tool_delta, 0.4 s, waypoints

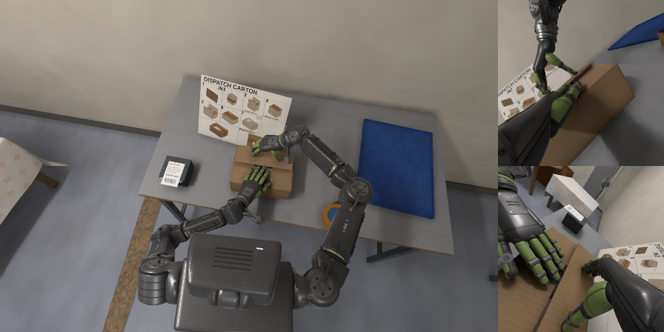R 74 1050 551, -1 100 1, -97 -1 22, 96, tips 16 -12 123, 21 104 124, 4 106 125, -13 107 122, -28 105 102. L 31 1117 412, 20 93 30, -41 36 -84, 30, tips 55 -104 74, 27 -143 97, 4 -154 102, -18 -145 98, -40 -123 85. Base. Camera 1977, 0 90 43, 100 0 0

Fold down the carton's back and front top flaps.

R500500504501500500499t497501499i501500500m501502500r500500500l499500500 L499508509495501501486t500500500i500501501m502513513r501510510l500500500 B500500500
